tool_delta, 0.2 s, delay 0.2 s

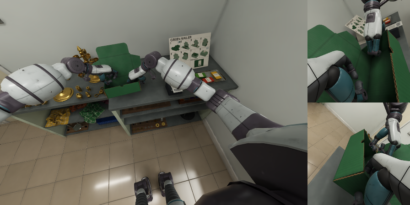R -130 576 561, -6 98 21, -100 -4 -8, 20, tips 24 33 134, 26 82 135, 8 65 96. L -310 541 556, 9 99 12, -68 14 -72, 0, tips 32 -49 128, 25 -84 135, 9 -55 93. Base. Camera 694, 0 83 56, 100 0 0

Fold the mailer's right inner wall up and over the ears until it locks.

R495480480492510524487t501507497i500500500m501486495 L462558477505507467521t491519506i500500500m500500500 B500500500
